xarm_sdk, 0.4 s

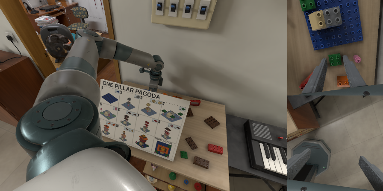R 432 -293 1104, 0 0 -100, 0 -100 0, 128. L 544 530 820, 0 0 -100, 79 62 0, 42. Base. Head 52 45. Camera 104 65 1475, 43 56 -71, 79 -61 0
right.set_servo_cartesian([431.7, -293.1, 1104.2, 180.0, 0.1, 0.0])
right.set_gripper_position(850)
left.set_servo_cartesian([543.9, 529.8, 819.9, 179.9, 0.0, 128.2])
left.set_gripper_position(280)
base.move(0.0, 0.0, 0.0)
head.move(52.5, 44.9)

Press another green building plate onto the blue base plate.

right.set_servo_cartesian([431.5, -293.0, 1104.3, 180.1, 0.2, 0.0])
left.set_servo_cartesian([543.0, 530.3, 827.5, 179.9, 0.0, 128.2])
left.set_gripper_position(0)
head.move(52.4, 44.9)
